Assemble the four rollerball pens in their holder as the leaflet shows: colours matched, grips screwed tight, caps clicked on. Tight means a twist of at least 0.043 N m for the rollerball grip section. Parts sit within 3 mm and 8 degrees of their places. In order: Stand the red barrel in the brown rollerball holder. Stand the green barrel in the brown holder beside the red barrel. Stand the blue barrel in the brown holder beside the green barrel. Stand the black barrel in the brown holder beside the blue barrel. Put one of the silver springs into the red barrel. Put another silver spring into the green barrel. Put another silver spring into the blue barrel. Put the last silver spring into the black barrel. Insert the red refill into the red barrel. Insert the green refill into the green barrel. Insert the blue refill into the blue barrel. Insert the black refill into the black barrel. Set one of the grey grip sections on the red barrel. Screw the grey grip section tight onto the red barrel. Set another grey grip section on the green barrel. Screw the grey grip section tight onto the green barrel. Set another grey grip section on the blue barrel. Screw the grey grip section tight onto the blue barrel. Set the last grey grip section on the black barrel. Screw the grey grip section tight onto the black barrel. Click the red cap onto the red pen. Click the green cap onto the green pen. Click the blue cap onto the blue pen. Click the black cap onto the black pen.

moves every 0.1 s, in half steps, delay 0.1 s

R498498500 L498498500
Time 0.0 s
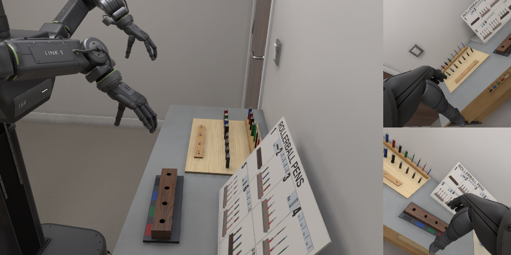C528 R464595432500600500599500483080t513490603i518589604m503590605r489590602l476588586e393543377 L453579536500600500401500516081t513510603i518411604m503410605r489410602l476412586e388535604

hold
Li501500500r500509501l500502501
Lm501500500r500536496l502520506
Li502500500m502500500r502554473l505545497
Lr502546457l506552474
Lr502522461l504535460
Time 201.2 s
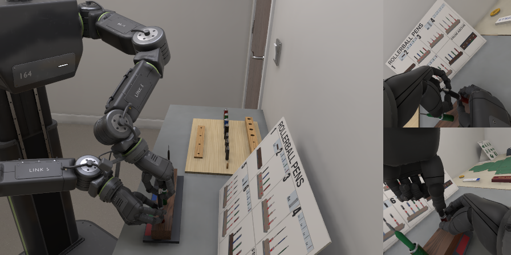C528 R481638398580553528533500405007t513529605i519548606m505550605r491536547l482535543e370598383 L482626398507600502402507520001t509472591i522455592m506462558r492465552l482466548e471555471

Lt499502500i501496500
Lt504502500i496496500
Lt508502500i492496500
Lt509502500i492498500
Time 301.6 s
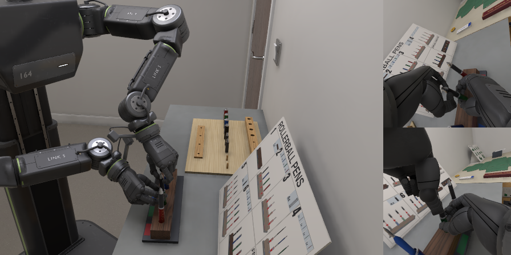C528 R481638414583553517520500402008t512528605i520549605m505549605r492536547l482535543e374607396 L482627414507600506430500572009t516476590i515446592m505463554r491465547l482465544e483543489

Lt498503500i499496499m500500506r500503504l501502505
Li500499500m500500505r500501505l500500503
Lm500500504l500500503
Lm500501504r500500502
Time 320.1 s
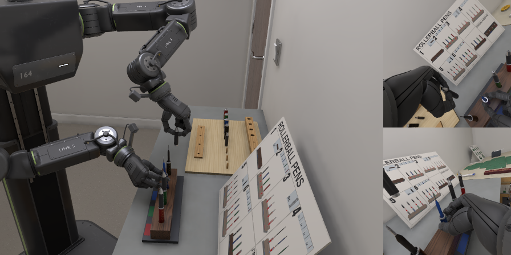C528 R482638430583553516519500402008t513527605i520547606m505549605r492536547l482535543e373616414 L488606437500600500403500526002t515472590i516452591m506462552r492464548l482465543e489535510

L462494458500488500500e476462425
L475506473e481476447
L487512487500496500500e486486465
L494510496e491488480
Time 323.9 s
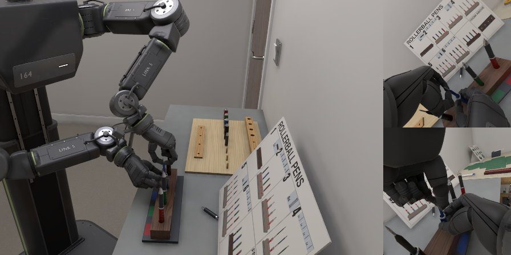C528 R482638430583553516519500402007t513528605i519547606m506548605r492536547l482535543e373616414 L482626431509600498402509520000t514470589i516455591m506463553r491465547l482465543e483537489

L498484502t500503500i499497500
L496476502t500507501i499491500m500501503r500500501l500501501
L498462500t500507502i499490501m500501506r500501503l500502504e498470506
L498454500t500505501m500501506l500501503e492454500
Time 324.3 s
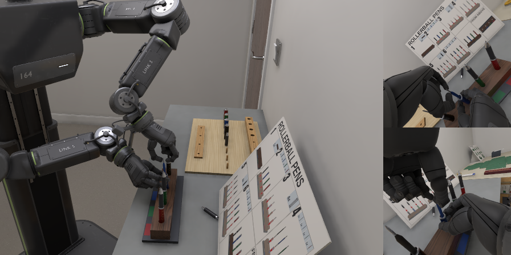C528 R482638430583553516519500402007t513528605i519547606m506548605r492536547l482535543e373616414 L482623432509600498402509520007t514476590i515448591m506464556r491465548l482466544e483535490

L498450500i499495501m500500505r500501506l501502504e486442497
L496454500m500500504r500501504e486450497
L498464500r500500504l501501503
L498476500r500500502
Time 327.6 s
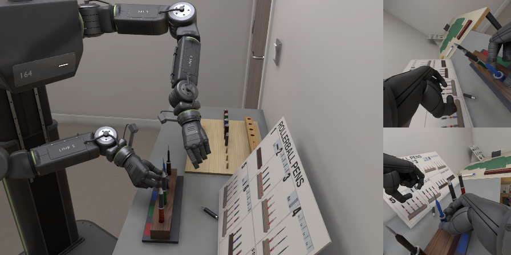C528 R482638430583553516519500402007t513528605i519547606m506549605r492536547l482535543e373616414 L505624427531594482503518598012t514478591i514443592m506464562r492466556l482468550e491545519

L502522498495534480500
L504528498497534478500
L502532496497534476500
L502536494497532474500
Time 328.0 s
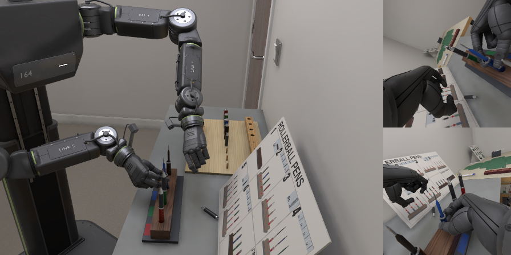C528 R482638430583553516519500402007t513528605i519547606m506549605r492536547l482535543e373616414 L506628426537589473526518595012t514478591i514443592m506464562r492466556l482468550e491551520

L502542492497530474500
L501548490497528472500
L499552488498526470500
L499554486498526470500
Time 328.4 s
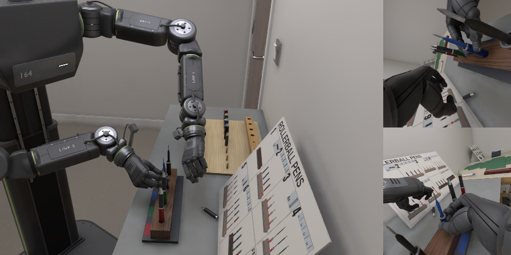C528 R482638430583553516519500402007t513528605i519547606m506549605r492536547l482535543e373616414 L507636424545582463546514588012t514478591i514443592m506464562r492466556l482468550e489561520

L499554486501526472500
L499548486503522476500
L497540486503520480500
L497530488501516484500
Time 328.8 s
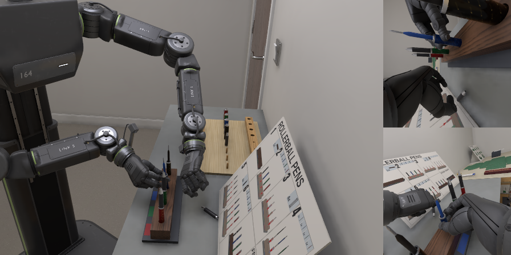C528 R482638430583553516519500402007t513528605i519547606m506549605r492536547l482535543e373616414 L508645421551574457560505580012t514478591i514443592m506464562r492466556l482468550e487570516

L497520490501512488500
L498510494
hold
hold
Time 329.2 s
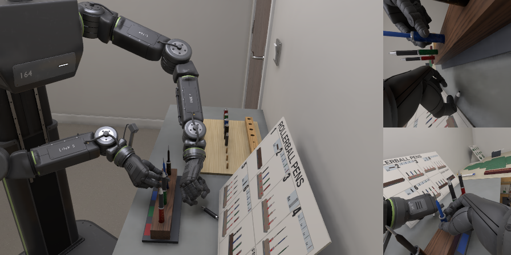C528 R482638430583553516519500402007t513528605i519547606m506549605r492536547l482535543e373616414 L508649419553571454566500575012t514478591i514443592m506464562r492466556l482468550e486573514

hold
L506504496500506500500
L516512493500512498500
L521522489500516498500
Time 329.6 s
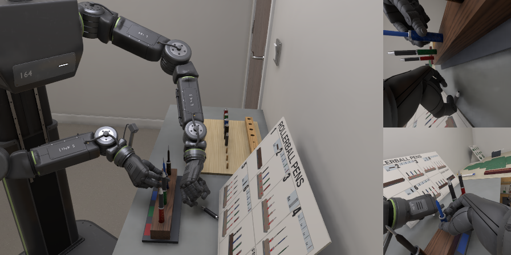C528 R482638430583553516519500402007t513528605i519547606m506549605r492536547l482535543e373616414 L509650419552571452568500573012t514478591i514443592m506464562r492466556l482468550e485574513

L519524489500516498500
L514522491
L508516494
L502512496500502500500
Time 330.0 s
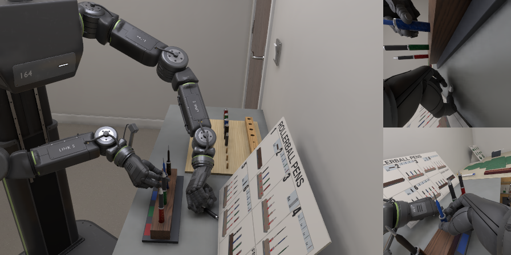C528 R482638430583553516519500402007t513528605i519547606m506549605r492536547l482535543e373616414 L512654417548571448573500568012t514478591i514443592m506464562r492466556l482468550e482578508

L500508498
hold
hold
hold
Lt501495500i501505500
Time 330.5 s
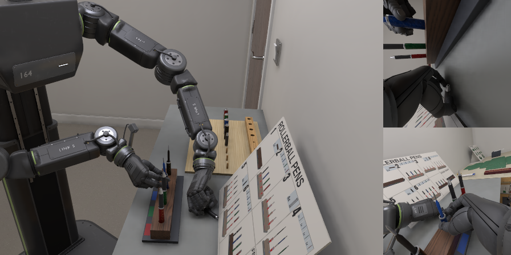C528 R482638430583553516519500402007t513528605i519547606m506549605r492536547l482535543e373616414 L513655416548571448573500568011t514478590i514443592m506464562r492466556l482468550e481579507

hold
Li501505500
Lt500498500i500505500
Li500505500
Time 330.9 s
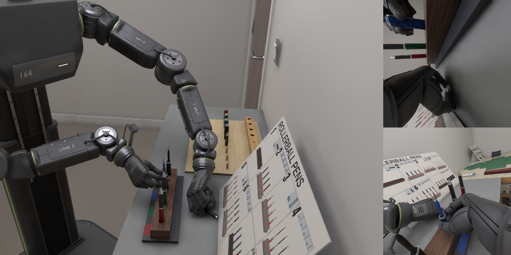C528 R482638430583553516519500402007t513528605i519547606m506549605r492536547l482535543e373616414 L513655416548571448573500568005t515473590i515448592m506464562r492466556l482468550e481579507

Lt500499500i501505500
Lt500498500i501505500
Li501505500
L498502502t500500499i500502499
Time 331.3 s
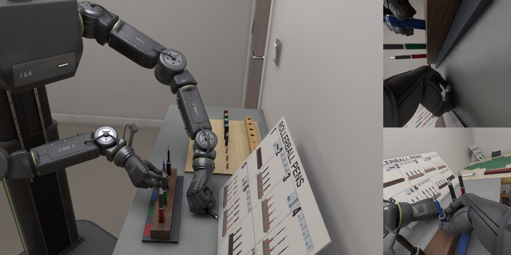C528 R482638430583553516519500402007t513528605i519547606m506549605r492536547l482535543e373616414 L512655416548571448573500568002t514472591i515451592m506464562r492466556l482468550e481579507

Lt501495497i501506496m500500499r500500498l500499499
Lt501490495i502510494m500500497l501500498
Lt501489495i502511494r500500497
Lt501489495m500500497l501500498
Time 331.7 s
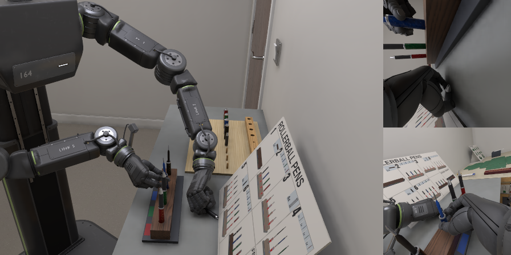C528 R482638430583553516519500402007t513528605i519547606m506549605r492536547l482535543e373616414 L513655416548571448573500568001t515472590i516452591m506464560r492466554l482467548e481579507

Li502511494m500500497r500500498l501500498
Li502512494r500500498
Lm500500497r500500498l500500498
hold
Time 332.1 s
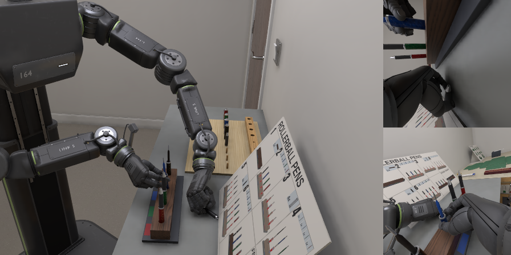C528 R482638430583553516519500402007t513528605i519547606m506549605r492536547l482535543e373616414 L512655416548571448573500568001t514472590i515452592m506464557r492466551l483467546e481579507

Lt502488494m500500497r500500498l500500498
L498498502
L498492502
L498484502m500499499r500499498l500499499
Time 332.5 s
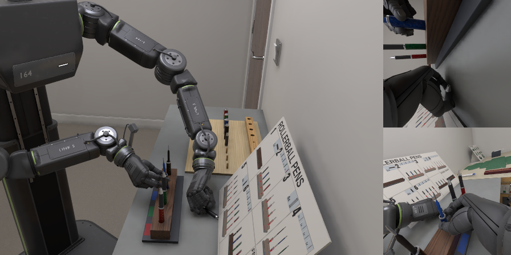C528 R482638430583553516519500402007t513528605i519547606m506549605r492536547l482535543e373616414 L512655417548571448573500568001t515472590i515452592m506464554r492467549l482467544e482579507

L496476502t501490495i502510494
L494466504t501494497i502506497
L492458506t501495497i501505497m500499499r500499499l500499499
L494458504
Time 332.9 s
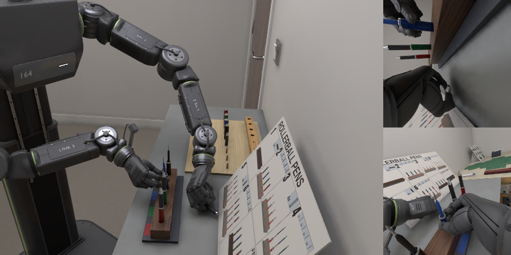C528 R482638430583553516519500402007t513528605i519547606m506549605r492536547l482535543e373616414 L512650417548571448573500568002t515472590i516452592m506463553r492465548l482466543e484575510

L494466504
L496476500r499499499l500499500
L496484500
hold
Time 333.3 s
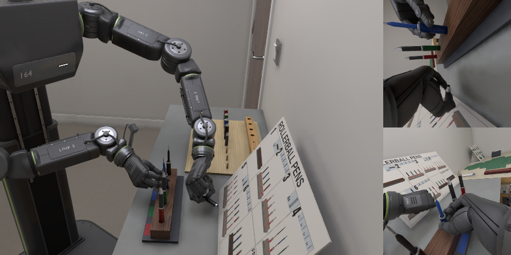C528 R482638430583553516519500402007t513528605i519547606m506549605r492536547l482535543e373616414 L512645417548571448573500568002t515472590i515452592m506462552r491464547l482465543e486571512

Rt499519493i499489496
hold
hold
L490488503502496508500
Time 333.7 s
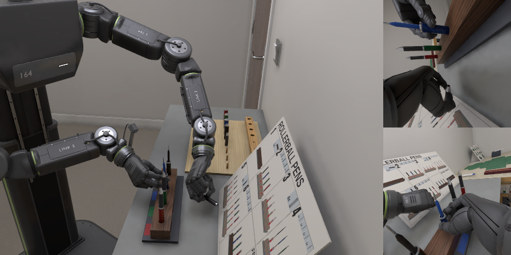C528 R482638430583553516519500402007t513528605i521546606m506549605r492536547l482535543e373616414 L512645417548571448573500568002t515472590i515452592m506462552r491464547l482465543e486571512

L484480503507492518500
L478468505511488527500
L476464507514488531500t500493497i501506497
L474460507516486535500t500492496i501507496
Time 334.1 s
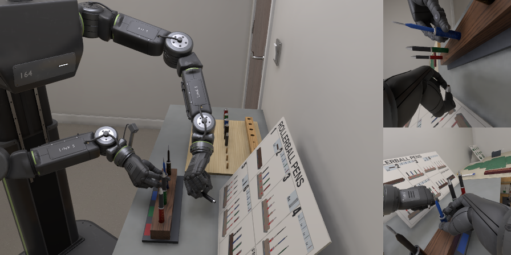C528 R482638431583553516519500402007t513528605i521546606m506549605r492536547l482535543e373616414 L509641419541579455569506572002t515472590i515452592m506462552r491464547l482465543e488563511

L474458507516486535500t501491496i502508495
L474458507516486535500t501490495i502509494
L476456509516486535500t501489495i502510494
L476458509516486535500t502488494i502511493
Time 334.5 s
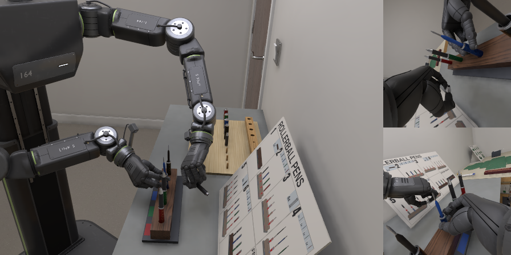C528 R482638431583553516519500402007t513528605i521546606m506549605r492536547l482535543e373616414 L504635420526590466560513579002t514472590i516452592m506462552r491464547l482465543e489552508

Rt501519493i497490496 L474456509516486535500
L474458507516486535500
L474456507516486535500e498464494
L474458507516486535500e498472496
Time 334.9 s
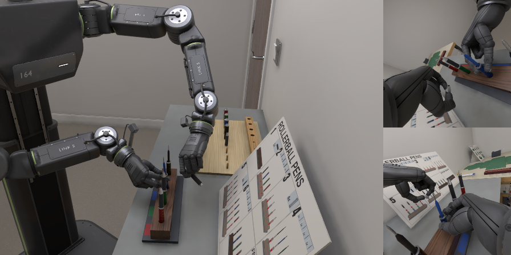C528 R482638430583553516519500402007t513528605i521546606m506549605r492536547l482535543e373616414 L500627422508597476550517585002t515472590i515452592m506462552r491464547l482465543e489543507

L476458509516486535500e498476500
L476458509514486535500e498478502
L474460507514486535500t501490495i502509495e500488502
L474460507514486535500t501488494i502510494e500492506
